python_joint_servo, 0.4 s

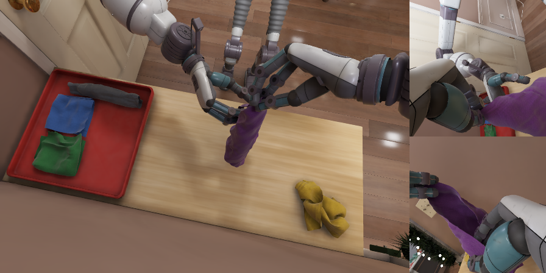R joints 112 65 -103 121 141 14 22, 710 -89 219, 13 97 -19, 99 -13 0, 20, tips 22 38 153, 30 78 154, 6 78 155. L joints 121 27 -73 80 131 -78 -110, 766 -81 363, 31 -56 -77, 87 49 -1, 0, tips 20 -51 154, 31 -63 155, 7 -61 153. Torso joints 401. Base. Camera 980 -177 765, -29 -1 -96, -14 99 3
right.servo_j([1.962, 1.139, -1.794, 2.106, 2.456, 0.246, 0.387])
right.gripper.move(0.020)
right.move_thumb(0.022, 0.038, 0.153)
right.move_index(0.030, 0.078, 0.154)
right.move_middle(0.006, 0.078, 0.155)
left.servo_j([2.106, 0.470, -1.272, 1.389, 2.285, -1.353, -1.917])
left.gripper.move(0.000)
left.move_thumb(0.020, -0.051, 0.154)
left.move_index(0.031, -0.063, 0.155)
left.move_middle(0.007, -0.061, 0.153)
torso.move(0.401)
base.move(0.000, 0.000, 0.000)

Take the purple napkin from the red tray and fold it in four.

right.move_thumb(0.022, 0.038, 0.154)
right.move_index(0.030, 0.078, 0.155)
left.servo_j([2.106, 0.470, -1.272, 1.388, 2.286, -1.354, -1.919])
left.move_thumb(0.026, -0.089, 0.136)
left.move_index(0.028, -0.037, 0.143)
left.move_middle(0.006, -0.051, 0.148)
